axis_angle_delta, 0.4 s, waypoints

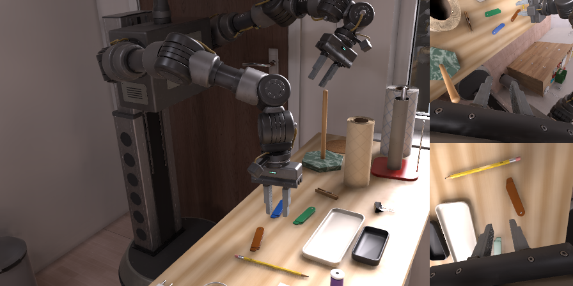R 673 -365 855, 6 -8 -100, -99 -12 -5, 31. L 628 -9 1085, -34 -54 -77, -51 -58 64, 34. Camera 1062 -1144 1409, -54 75 -39, 83 56 -7

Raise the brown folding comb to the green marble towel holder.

right position: -2.1 -6.6 -0.9; rotation: -0.34 -0.11 0.93 12.1
left position: 0.0 0.1 0.0
